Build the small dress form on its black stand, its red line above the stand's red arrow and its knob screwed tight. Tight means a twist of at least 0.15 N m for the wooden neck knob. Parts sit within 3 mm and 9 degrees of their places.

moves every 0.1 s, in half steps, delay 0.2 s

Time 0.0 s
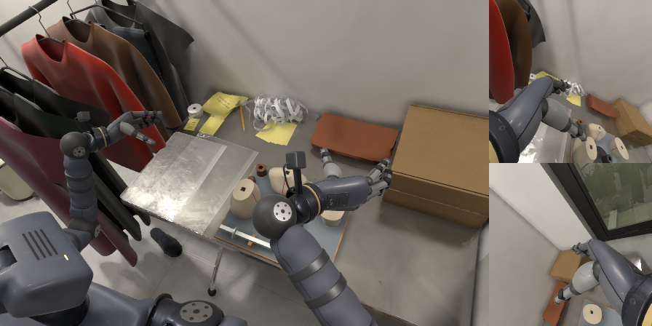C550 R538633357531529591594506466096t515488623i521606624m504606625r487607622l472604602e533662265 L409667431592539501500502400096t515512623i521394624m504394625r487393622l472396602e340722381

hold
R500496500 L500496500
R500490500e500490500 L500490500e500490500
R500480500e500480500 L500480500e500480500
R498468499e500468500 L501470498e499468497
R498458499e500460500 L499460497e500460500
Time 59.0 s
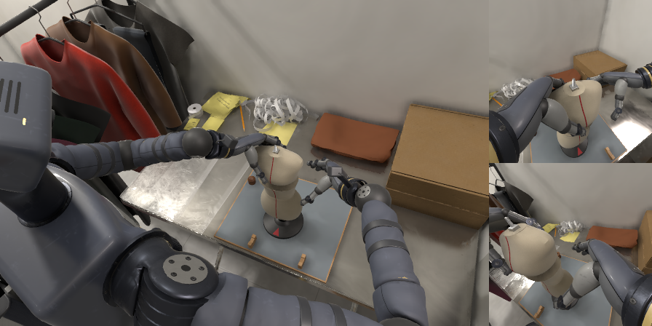C550 R518690387428566521527499596096t515482619i521610622m504613622r487613618l472611598e540645275 L497679393554580474443511418085t515505625i521403625m504406625r488410621l472395602e387677412

L500508500
Lr500504500l500499499
hold
hold
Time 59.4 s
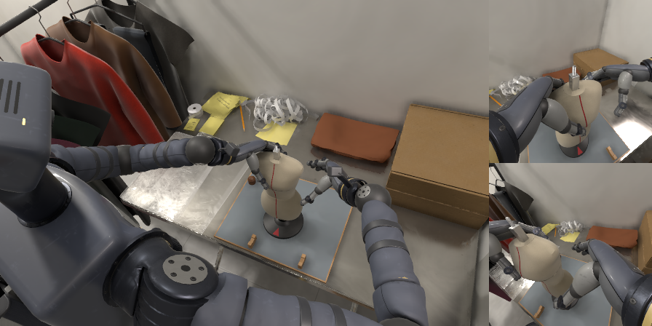C550 R518690387428566521527499596096t515482619i521610622m504613622r487613618l472611598e540645275 L497683393554580474443512418085t516504625i521403625m504405625r487410621l472396602e386678411

Lt500478502i500513502m500507500r500502500
Lt499500500i500501500m500501500r501500500l500501501
Lt500502500i500499500m500499500r500499500l500499500
Lt500502500i500497500m500497500r500497500l500498499
Lt500502500i500496500m500496500r500496500l500496497
Lt499505498i500493499m500489500r500488500l500493495
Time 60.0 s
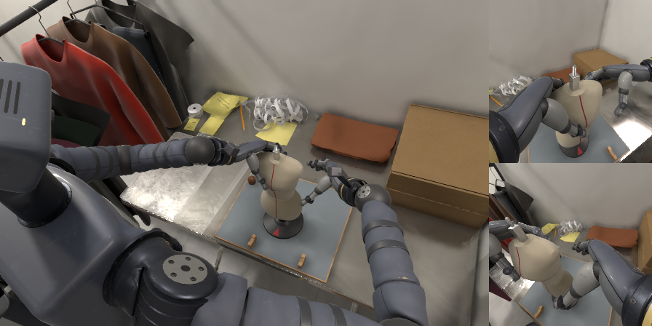C550 R518690387428566521527499596096t515482619i521610622m504613622r487613618l472611598e540645275 L497683393554580474443512418090t516508624i521401625m504404625r488409621l472395602e386678411

Lt499515493i500487494m500483495r500479496l500489491
Lt500511495i500489495r500481496l500491492
Lt500506496i500494496m500492496r500488496l500494495
Lt501501499i500496497l500499499
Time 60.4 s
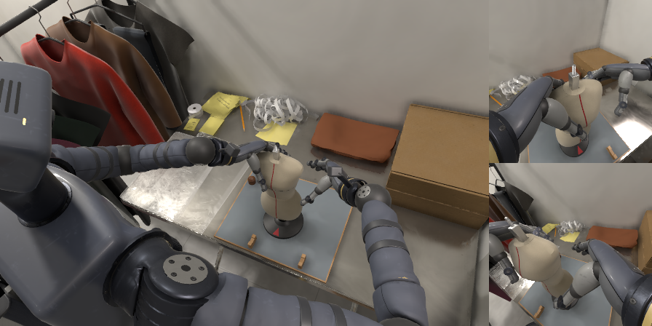C550 R518690387427566521527499596096t515482619i521610622m504613622r487613618l472611598e540645275 L497683393554580474443511418096t515517621i521391623m504391623r487393620l472386595e386678411

Lt502500500i500496497l500502502
Lt501502499i500496497l500505504
Lt499501499i500496497l500505504
Li500496497
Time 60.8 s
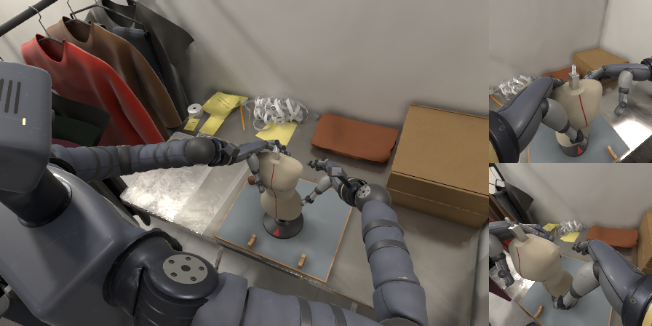C550 R518690387428566521527499596096t515482619i521610622m504613622r487613618l472611598e540645275 L497683393554580474443511418096t517520619i521390622m504386621r487385617l472384593e386678411

Li500496497
Li500496497
Li500496497
Li500496497
Li500496497
Li500496497
hold
Li501496497
Li501496497
Li501496497
Li500496497
Li500496497
Li500496497
Li500496497
Li500496497
Li500496497
Li500496497
Li500496497
Li500496497
Li501496497
Li501497497
hold
Li500498498
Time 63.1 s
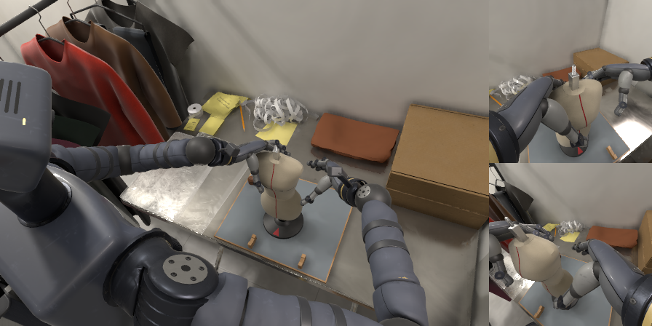C550 R518690387427566521527499596096t515482619i521611622m504613622r487613618l472611598e540645275 L497683393554580474443511418096t515521618i521389622m504386621r487385617l472388596e386678411

hold
L493500502
L483498507
L468494515
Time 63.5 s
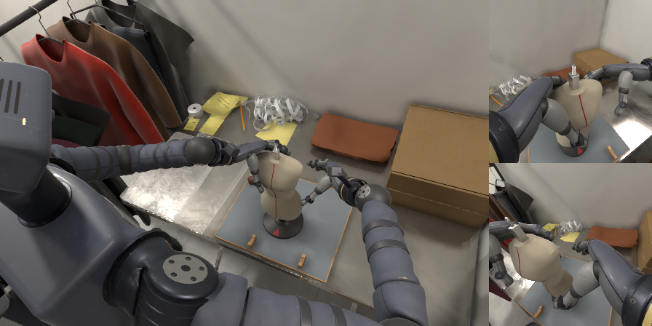C550 R518690387427566521527499596096t515482619i521611622m504613622r487613618l472611598e540645275 L497683393554580474443511418096t515521618i521386620m504386621r487385617l472388596e385678411

L452490524
L442486529e438484524
L438486530
L448488525
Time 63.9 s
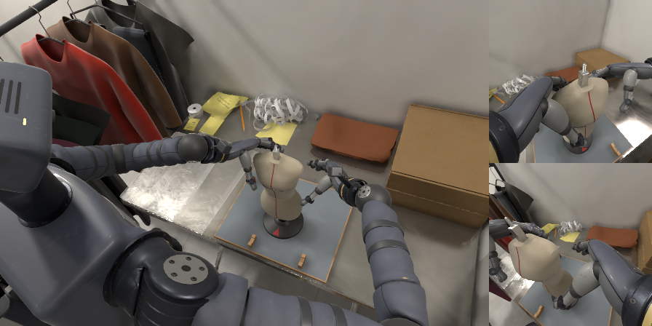C550 R519690387427565521527499596096t515482619i521611622m504613622r487613618l472611598e540645275 L489682397554580474444511418096t515521618i521386620m504386621r487385617l472388596e376677414

L463494515
L480496508
hold
L499500502
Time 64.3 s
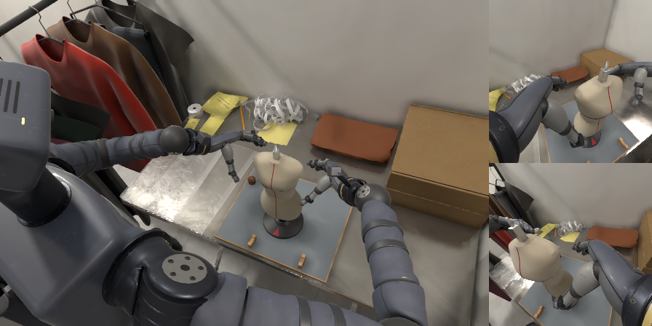C550 R518690387428566521527499596096t515482619i521611622m504613622r487613618l472611598e540645275 L479680402554580474444511418096t515521618i521386620m504386621r487385617l472388596e366674416

hold
hold
Lt500499500l500500501
Lt500498501i501502501m501501501r500508502l500502502
Lt500495503i502505503m501503502r500541500l501517508
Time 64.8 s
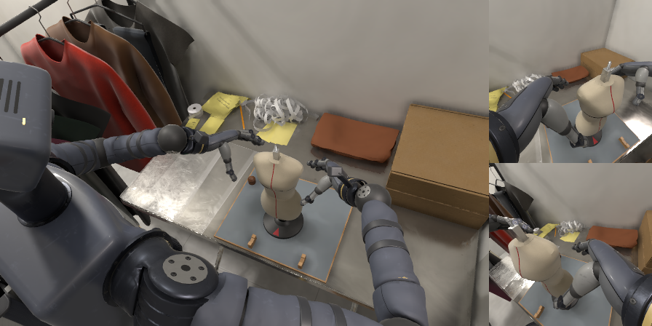C550 R518690387428566521527499596096t515482619i521611622m504613622r487613618l472611598e540645275 L479679402554580474443511418096t515520619i521386620m504386621r487385617l472388597e366674416

Lt500493504i502507504m502506504r501567478l505556503
Lt500493504i502506504m502507504r502563454l507570477
Lr502535453l505551457
Lt500498501r501509469l503521462
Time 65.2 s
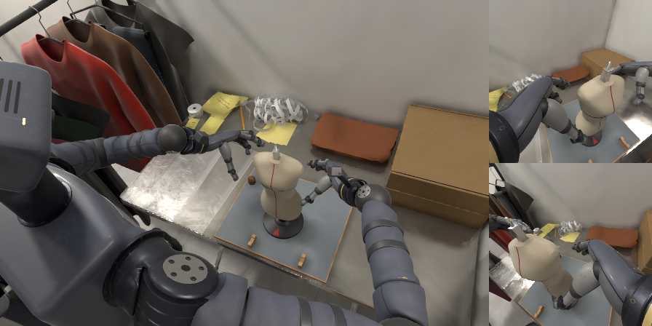C550 R518690387427566521527499596096t515482619i521611622m504613622r487613618l472611598e540645275 L479680402554580474443511418096t515514622i523392623m506391624r489451598l476441601e366674416

Ll500502480
Lr500500495l501500497
L496504505500498500500t500492501i500508500m500508500l500500496
L489512513498494499500t500488502i500512501m500512500
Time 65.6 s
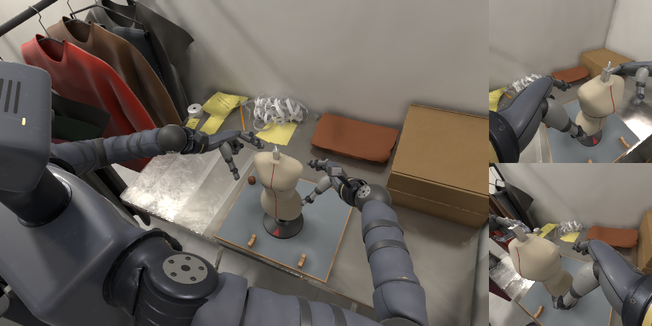C550 R518690387428566521527499596096t515482619i521611622m504613622r487613618l472611598e540645275 L479679402554580474443511418096t515512623i524396625m506394625r490460567l478461562e366674416

L481528525497486497500t500488501i500512500m500512500
L474546540496476494500t500488500i500511500m500512500
L472564552494468494500t500490500i500509500m500511500
L474576559492466493500t500496500i500504500m500505500e458526461
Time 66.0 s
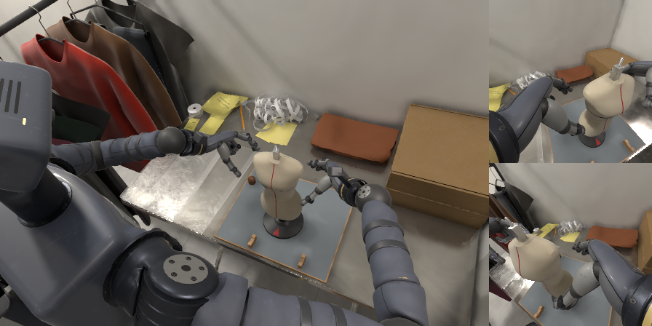C550 R518690387427566521527499596096t515482619i521611622m504613622r487613618l472611598e540645275 L476685407558578478452510413075t515499625i524410626m506407625r490460566l478461560e360677413

L478584560492464491500t500499500i500499500e466528457
L480586561493464489500t500492500i500503500m500503500r500500499l501499499e475532454
L480588561494464492500t500498500i500502500m500503500r501500500l501500500e485534451
L480586561494464492500t500494500i500504500m500504500r500500499e495534450
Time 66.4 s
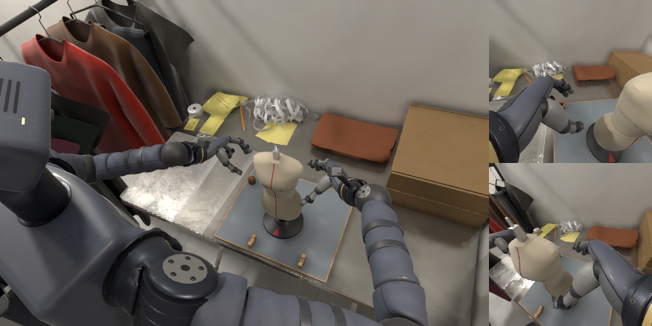C550 R518690387428566521527499596096t515482619i521611622m504613622r487613618l472611598e540645275 L471702421567574489476507403064t515493625i524414626m506413625r490460566l478461559e353683404

L481586559495464490500t500501500i500500499m500501500r500500501e505534447
L483586560495464490500i500499500e513534447
L488582555495464490500i500499500m500499500e527532450
L496578549495466490500e540532454
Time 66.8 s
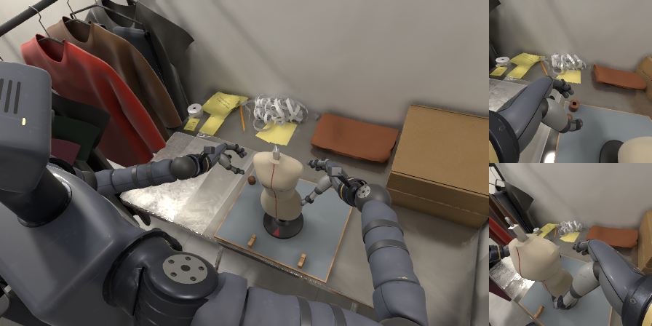C550 R518690387428566521527499596096t515482619i521611622m504613622r487613618l472611598e540645275 L467723436573568506506503400059t515490625i524416625m506416625r490460566l479461560e353690394

L505564537496472492500e543526464
L507542523499480496500
L506522513501490498500
hold
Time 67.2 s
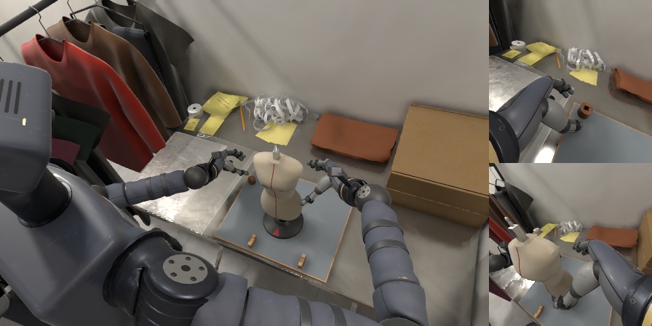C550 R518690387427566521527499596096t515482619i521612622m504613622r487613618l472611598e540645275 L468734443574565517522500403059t515490625i524416625m506416625r490460566l479461560e361695386

L500500500500498500500
hold
hold
L510508503
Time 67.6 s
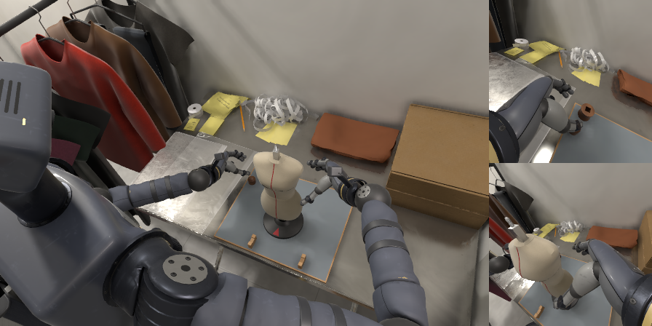C550 R518690387428566521527499596096t515482619i521612622m504613622r487613618l472611598e540645275 L468735443574564519524500403059t515490625i524416625m506416625r490460566l479461560e363695385

Ri500503498 L523518506
L537530508
L547538511
L545538511
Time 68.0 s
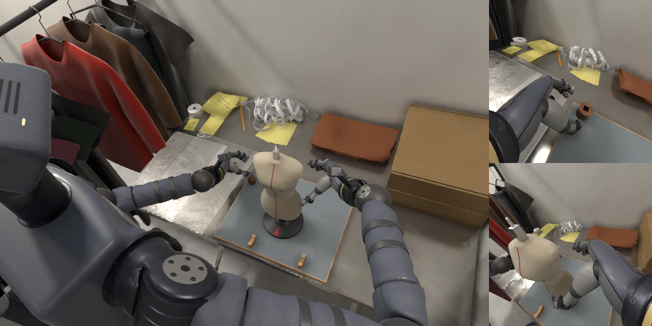C550 R518690387428566521527499596096t515482619i521611622m504613622r487613618l472611598e540645275 L472739445574564519524500403059t515490625i524416625m506416625r490460566l479461560e368696385

L537532508
L523522506
L513510504
L504504501
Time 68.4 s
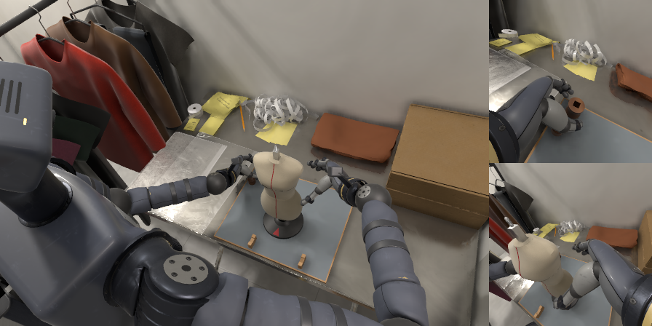C550 R519690387428566521527499596096t515482619i521611622m504613622r487613618l472611598e540645275 L480746446574564519524500403059t515490625i524416625m506416625r490460566l479461560e379696384

hold
L500500500
hold
Lt500497500i500504500m500504500
Lt500496500i500505500m500505500
Li500505500m500505500
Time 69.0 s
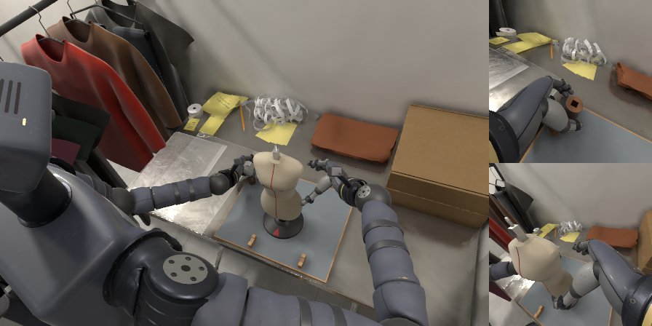C550 R518690387428566521527499596096t515482619i521611622m504613622r487613618l472611598e540645275 L481746447574565519524500403057t515489625i524418625m506417625r490460566l479461560e380696384

Lt500496500i500505500m500505500
Lt500496500i500505500m500505500
Li500505500m500505500
Lt500496500i500505500m500505500
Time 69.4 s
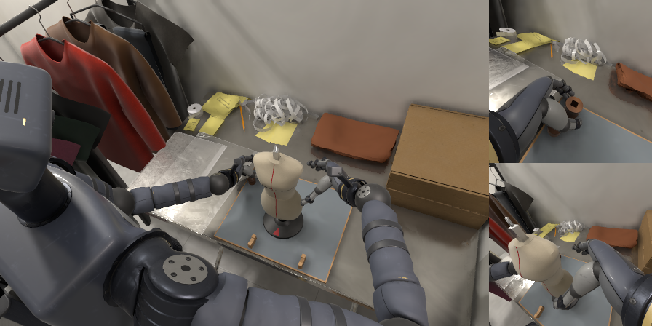C550 R518690387427566521527499596096t515482619i521611622m504613622r487613618l472611598e540645275 L481746447574565519524500403047t515485625i524423625m506423625r490460566l479461560e380696384

Lt499495500i500505500m500505500
Li500505500m500505500
Lt500495500i500505500m500505500
Lt500495500i500505500m500505500
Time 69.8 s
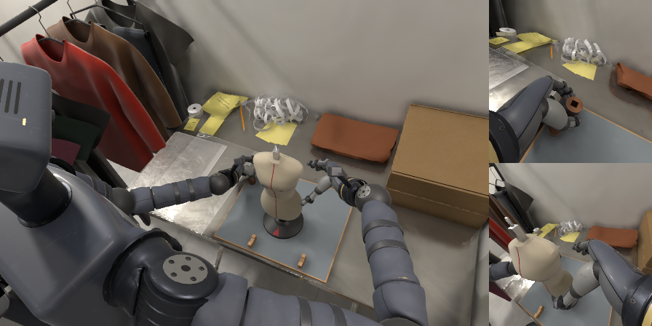C550 R518690387427566521527499596096t515482619i521611622m504613622r487613618l472611598e540645275 L481746447574565519524500403036t515480625i524429626m506429625r490460566l479461560e380696384

Lt500498500i500501500m500501500
Lt501488498i499505499m500504498r500499498l500499499
Lt502478494i499509497m500509496r500500497l500500497
L500498500t502472491i498513496m499512495l501500497
L500492500t502474492r500500497l501500497
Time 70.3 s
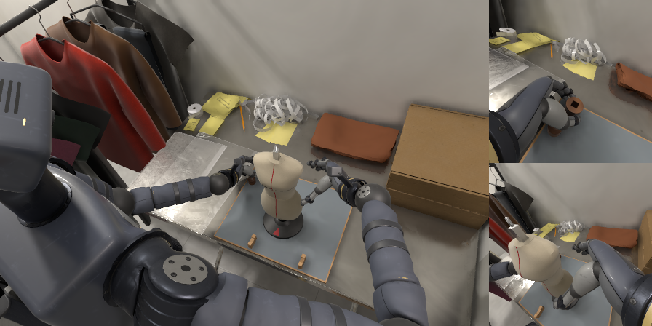C550 R518690387428566521527499596096t515482619i521611622m504613622r487613618l472611598e540645275 L481746447574565519524500403032t515478625i524431626m506431625r490460565l479461558e380696384

L500482500501502498500t502473492i498515496m499514495r500500497l501499497e491496510
L501464498501506498500e479494518
L501446496500512500500r500500497l500500498
L506430489500522500500l500500498
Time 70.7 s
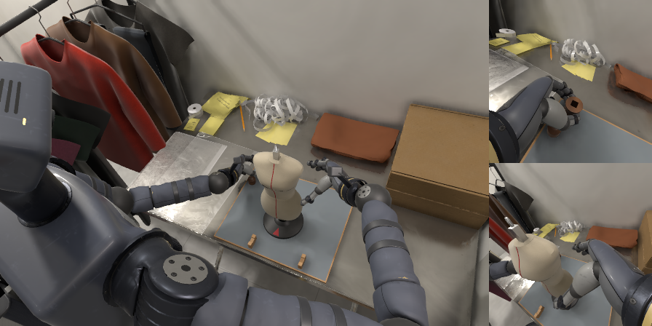C550 R519690387428566521527499596096t515482619i521611622m504613622r487613618l472611598e540645275 L481742446575564518523500403031t515478624i523432625m506432625r490460561l479460555e378695386

L508418482500530500500
L512410477498534499500r500499497l500499498e458466564
L514406471498538499500e461456574
L514404469500538500500e469450574
